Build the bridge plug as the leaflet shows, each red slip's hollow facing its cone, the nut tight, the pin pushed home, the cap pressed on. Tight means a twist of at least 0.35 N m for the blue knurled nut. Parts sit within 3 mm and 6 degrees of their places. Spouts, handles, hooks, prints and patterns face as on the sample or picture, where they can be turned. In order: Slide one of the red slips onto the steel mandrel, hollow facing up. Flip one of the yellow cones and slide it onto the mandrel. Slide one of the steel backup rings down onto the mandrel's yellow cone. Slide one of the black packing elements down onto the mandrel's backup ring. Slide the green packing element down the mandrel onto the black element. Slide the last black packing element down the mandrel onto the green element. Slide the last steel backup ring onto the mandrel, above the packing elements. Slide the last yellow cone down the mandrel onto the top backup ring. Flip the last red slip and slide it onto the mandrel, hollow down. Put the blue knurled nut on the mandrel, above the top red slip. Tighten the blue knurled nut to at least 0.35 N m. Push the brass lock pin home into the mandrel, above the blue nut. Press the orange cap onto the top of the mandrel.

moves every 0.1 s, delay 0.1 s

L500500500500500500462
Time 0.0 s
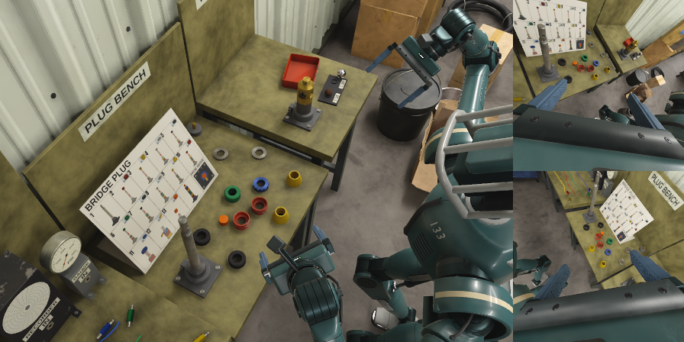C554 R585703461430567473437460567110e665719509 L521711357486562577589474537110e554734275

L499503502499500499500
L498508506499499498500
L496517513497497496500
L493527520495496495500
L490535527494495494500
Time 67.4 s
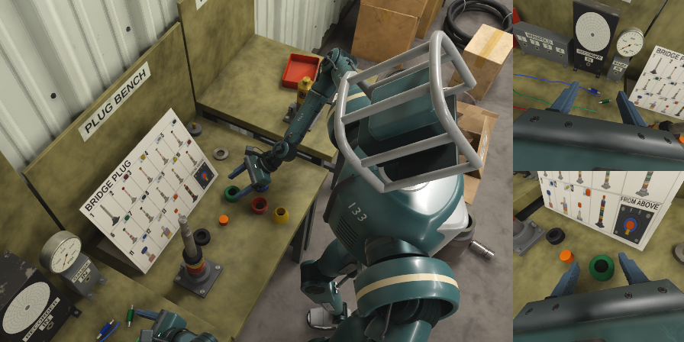C554 R482809458423560478473500596071e565728510 L432756326418547533537499593069e536732262

hold
hold
R500500500
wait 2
R498505500
R496510500
R495514499
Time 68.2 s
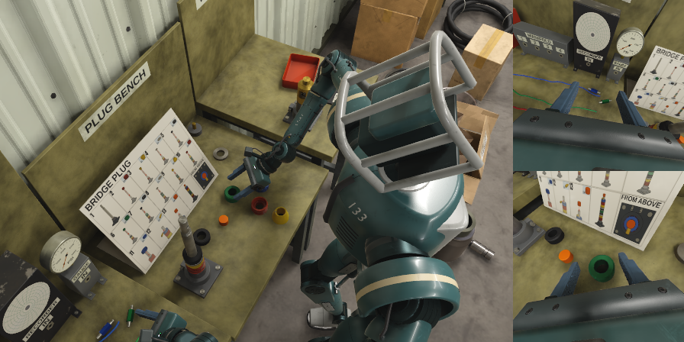C554 R481811458423560479473500596071e565730509 L432756326418547533537499593069e536732262

R494515499
R495514499
R496511499
R498506499
R499502500
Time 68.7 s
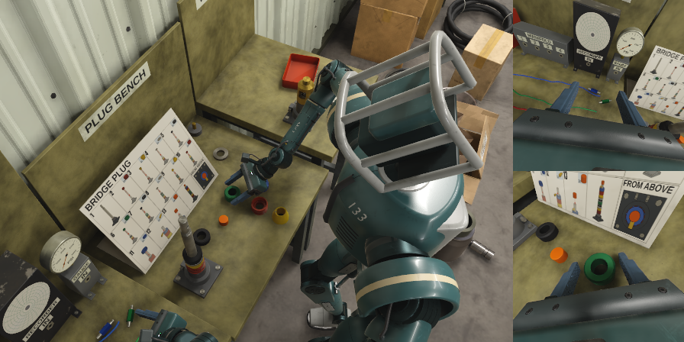C554 R478818458423560479473500596071e565736507 L432756326418547533537499593069e536732262

hold
R500500500499500500478
hold
hold
hold
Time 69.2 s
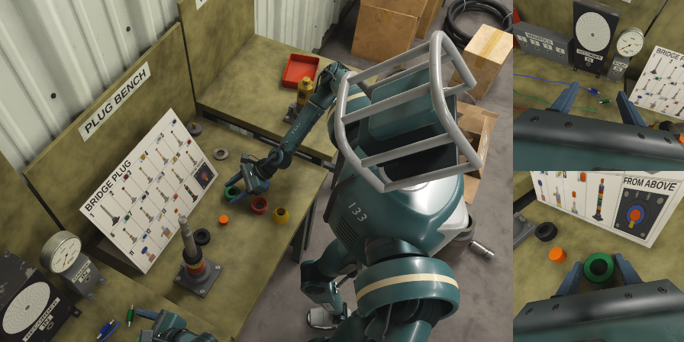C554 R478818458423560478473501596053e565737507 L432756326418547533537499593069e536732262

hold
hold
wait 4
R500494500
R500486500
R499473499
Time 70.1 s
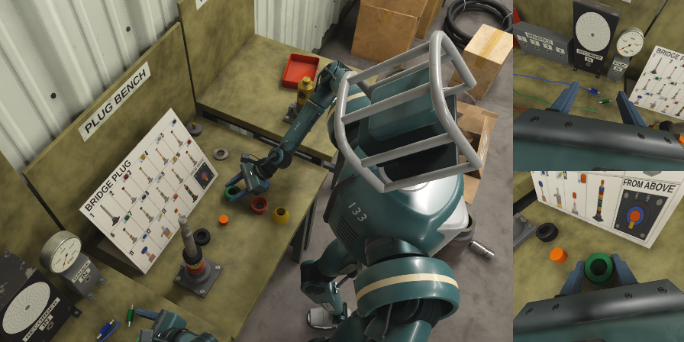C554 R478815457423560478473501596050e564734508 L432756326418547533537499593069e536732262

R498463496499499499500
R495457486494497499500
R492455475489494500500
R491455468487492500500
R490454465487491500500
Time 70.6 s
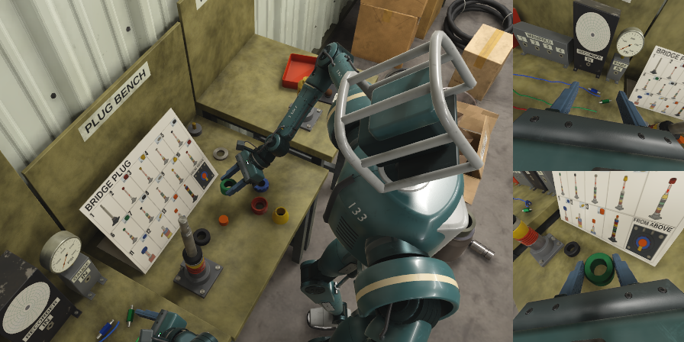C554 R476794448426557465466513593050e561721512 L432756326418547533537499593069e536732262

R491455463489489501500
R492455462492488502500
R493455462495488502500
R494455463497488503500
R495456464499488503500
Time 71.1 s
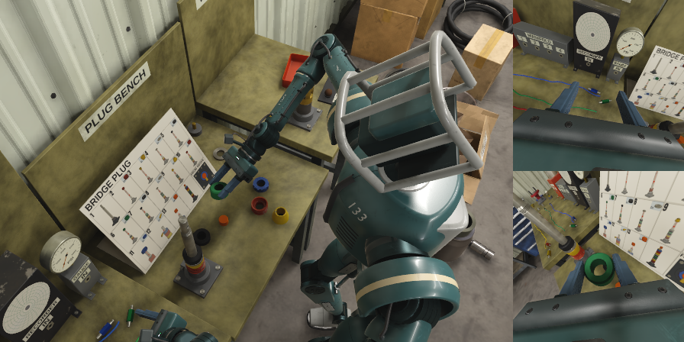C554 R472770429434549443447523582050e555715512 L432756326418547533537499593069e536732262

R496456464501487503500
R495454465504488503500
R495454466506488503500
R495454468508489502500
R496454469510490502500
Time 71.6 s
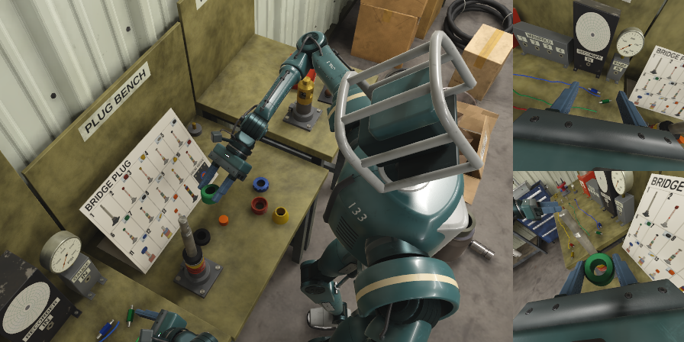C554 R470746411444551434430514570050e542711509 L432756326418547533537499593069e536732262

R496457473511491502500
R496463478511492502500
R497474485508495502500
R498484491505497501500
R498492496
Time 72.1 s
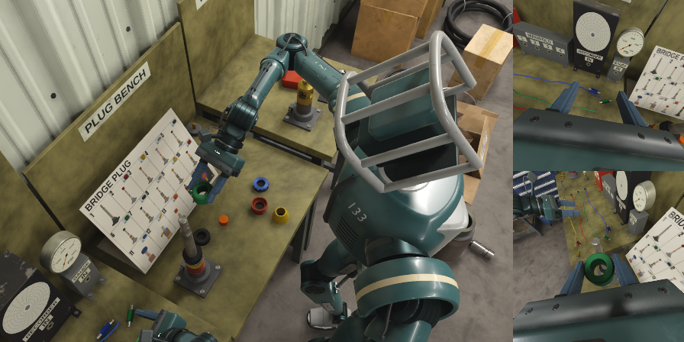C554 R468730400451560437422501562050e527707503 L432756326418547533537499593069e536732262

R499496498
R500499500
R500499500500500501500
hold
R500500500
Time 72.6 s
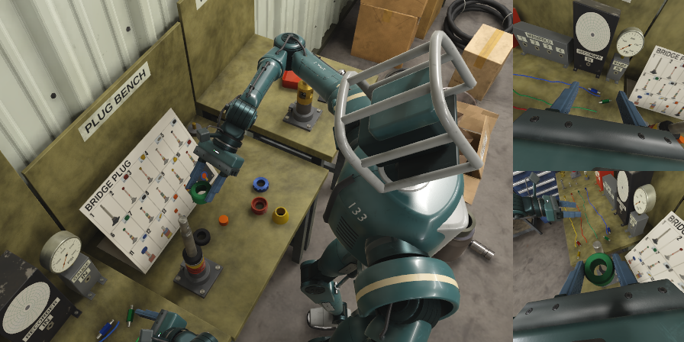C554 R468729400450560437421500562050e526707502 L432756326418547533537499593069e536732262

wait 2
R497500496
R492499489501500499500
R484498479
R478497472e470497476
R478499471
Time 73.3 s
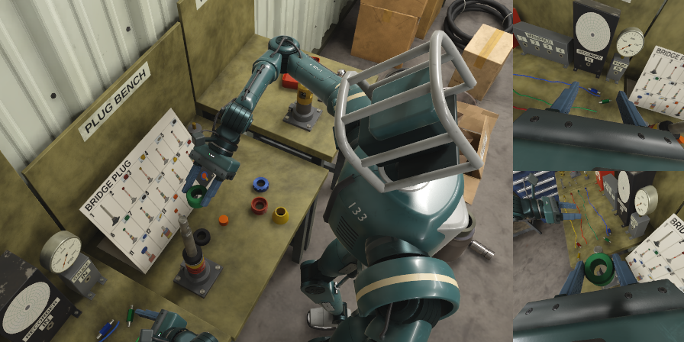C554 R464729394451561438421500562050e517706495 L432756326418547533537499593069e536732262

R481502476
R489511485
R495520494
R499525499
R500527500
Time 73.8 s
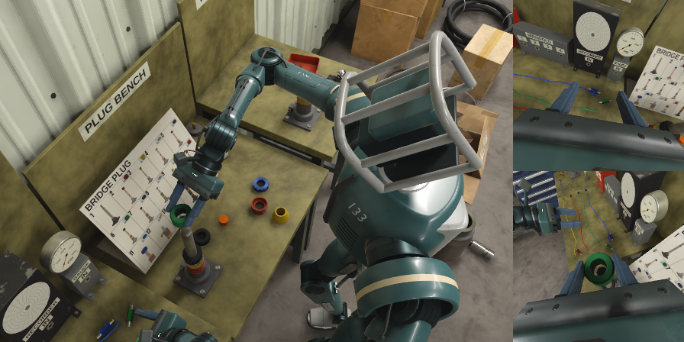C554 R457734385451561438422500562050e511710489 L432756326418547533537499593069e536732262

R501527500
R501528500500500500496
R501531501
R500534500
R501539500
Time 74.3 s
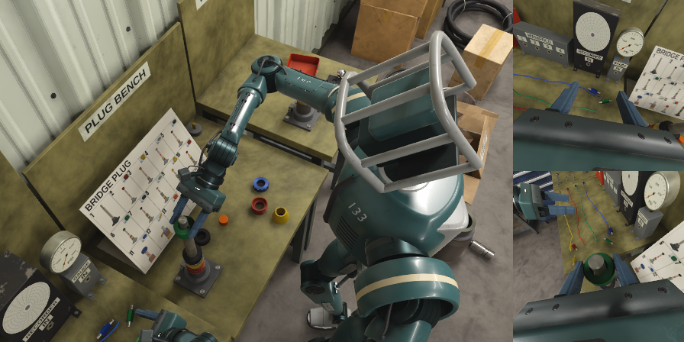C554 R457748385451560437422500562052e513717489 L432756326418547533537499593069e536732262

R501545500
R501547500
R502546500
R502543500
R502539500
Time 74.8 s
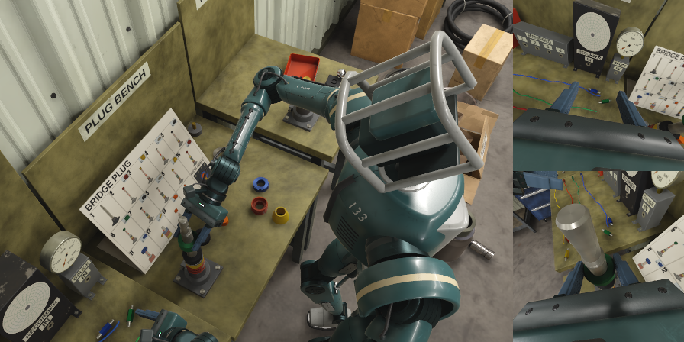C554 R456768385450560437422500562053e515727487 L432756326418547533537499593069e536732262

R502534500
R502530500
R502525500
R503522500
R503523500
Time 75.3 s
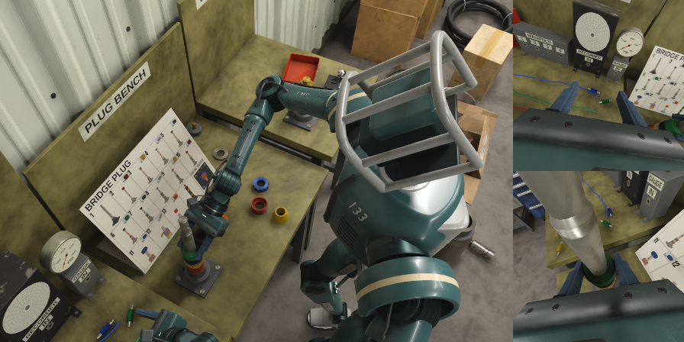C554 R456778385449559437422500562053e516732486 L432755326418546533537500593069e536732262

R503523500503500497500
hold
hold
R501512500502500498500
R500503500501500499500
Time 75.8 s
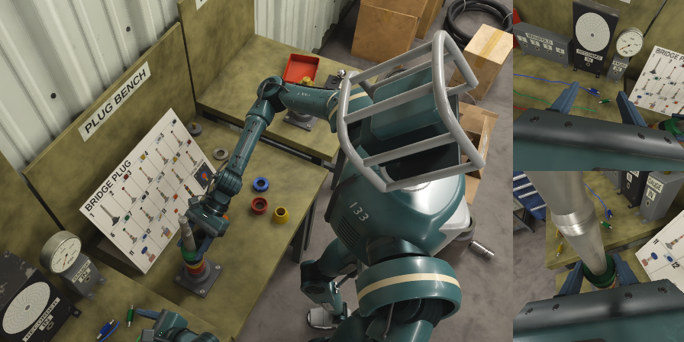C554 R456778385449557436422499562053e517732486 L432756326418546533537499593069e536732262

R500500500
R500500500501500499515
hold
R500500500500500500500
hold
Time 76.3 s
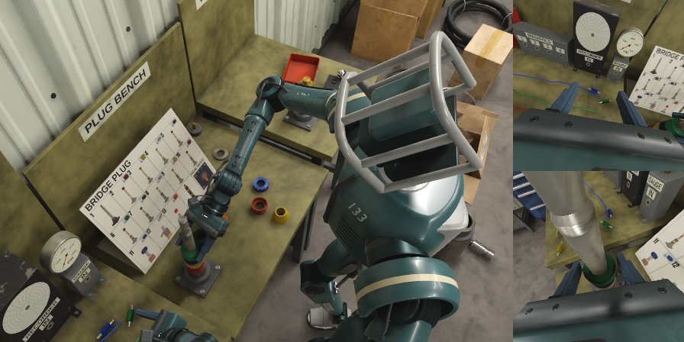C554 R456778385449558436422499562068e517732487 L432756326418547533537499593069e536732262

hold
hold
R503499504
R507499509
R514498517
R519496524
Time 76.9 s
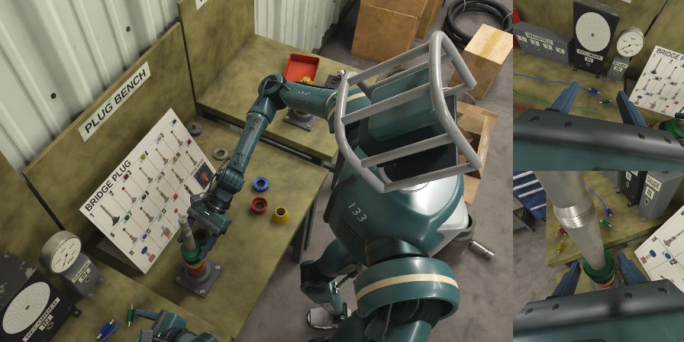C554 R459777389449558436422499562068e520731490 L432756326418547533537499593069e536732262

R520497527500501500500
R517499525500502499503
R510504521500504499500
R502510518500506500500
R498520520500509500500
